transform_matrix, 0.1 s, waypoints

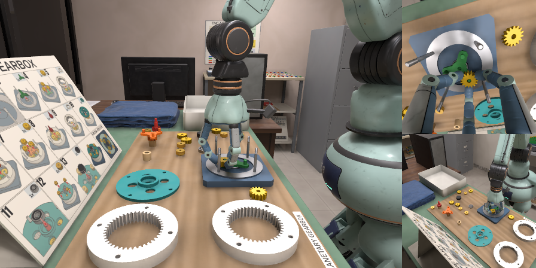R 335 175 48, 0 0 -100, 51 86 0, 25, tips 0 -20 145, 18 10 145, -17 10 145. Base. Camera 286 726 288, 18 -93 -31, -98 -19 1
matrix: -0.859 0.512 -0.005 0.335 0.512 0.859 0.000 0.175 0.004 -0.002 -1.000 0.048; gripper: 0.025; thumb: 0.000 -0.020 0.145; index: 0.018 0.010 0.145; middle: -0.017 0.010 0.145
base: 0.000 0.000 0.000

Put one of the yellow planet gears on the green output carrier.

matrix: -0.852 0.524 -0.004 0.335 0.524 0.852 0.002 0.175 0.004 0.000 -1.000 0.048; gripper: 0.011; thumb: 0.000 -0.015 0.143; index: 0.011 0.007 0.141; middle: -0.009 0.006 0.141
